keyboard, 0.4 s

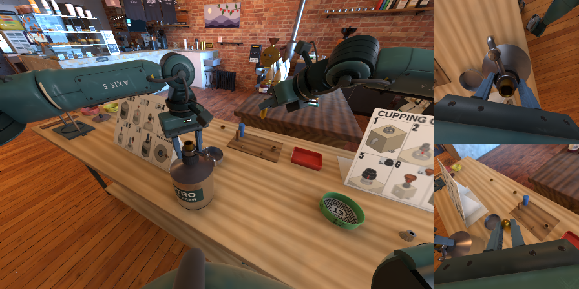R 148 169 420, -36 63 69, 89 -1 46, 17. L -80 266 323, 1 100 -1, -87 0 -50, 50. Base. Head -8 37. Camera 473, 0 60 80, 100 0 0

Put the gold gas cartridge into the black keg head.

R> x7 L> s1 x20
